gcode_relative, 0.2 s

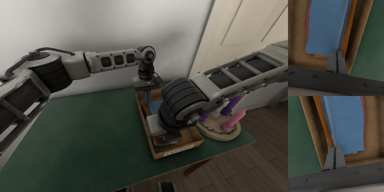R 290 -60 784, 18 5 -98, 26 -97 0, 3. L 455 -16 783, -18 -5 -98, -26 97 -1, 2. Base. Head 0 41. Camera 124 0 1108, 75 0 -66, 0 -100 0

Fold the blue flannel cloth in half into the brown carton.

T1 G91 G1 X-0.3 Y-0.6 Z-0.2 A0.4 B-0.2 C0.0 S24.8
T2 G91 G1 X0.4 Y0.3 Z-0.1 A-0.1 B0.1 C0.0 S25.1
